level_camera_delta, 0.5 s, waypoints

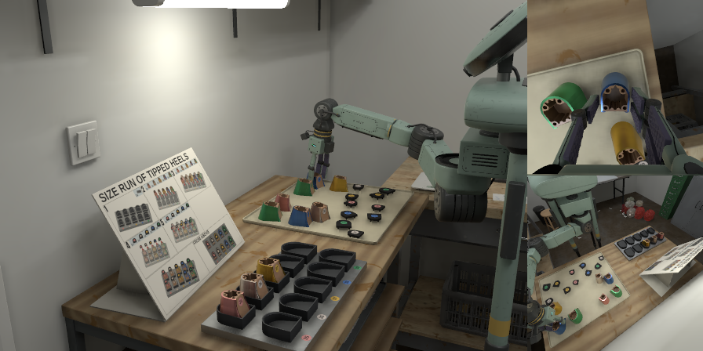R 179 550 1845, -13 99 11, 65 0 76, 52. Base. Camera 1451, -1 29 96, 100 2 0

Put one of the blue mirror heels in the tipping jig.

R500502500500500500482 B500500500
